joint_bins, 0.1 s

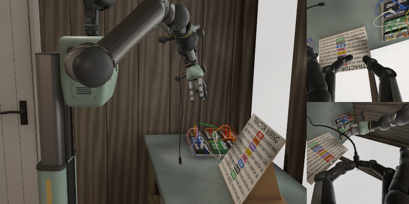R joints 86 75 -46 127 -54 32 85, 459 -143 559, 29 84 -46, -9 51 86, 5, tips 0 -14 129, 23 95 135, 0 9 131, -23 96 135. L joints -47 146 59 124 -60 5 68, 524 129 347, 37 -9 -92, 33 94 4, 22, tips 0 20 145, 23 -101 131, 0 -19 147, -23 -103 129. Torso joints 857. Base. Camera 380 -1378 606, -5 98 -19, 100 6 1

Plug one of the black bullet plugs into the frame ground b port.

128 128 128 128 128 128 128 0 128 128 128 128 128 128 128 128 128 128 128 128 128 128 128 128 128 128 128 43 128 128 128 128 128 128 128 128 128 128 128 128 128 128 128 128
